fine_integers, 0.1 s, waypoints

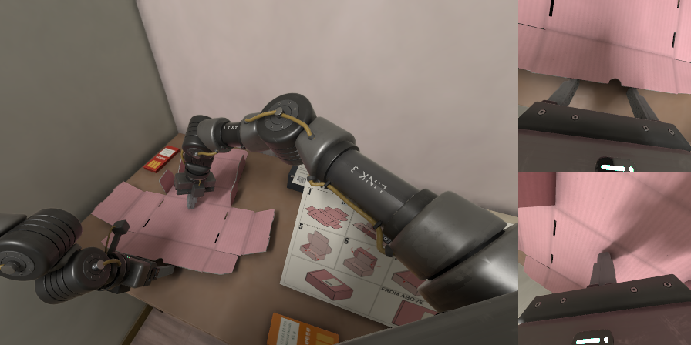R 577 110 19, -11 33 -94, 22 -91 -35, 0. L 396 203 29, 37 -25 -89, -47 -88 6, 86. Base. Camera 127 -17 593, 68 -15 -72, -22 -98 0
57700,10966,1903,-27706,-3396,923,0,39589,20253,2928,28243,-6860,6412,8552,0,0,0

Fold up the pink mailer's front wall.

56478,11674,428,-27580,-3464,1052,32,41243,19029,5656,28544,-6756,6735,8483,-8,0,10
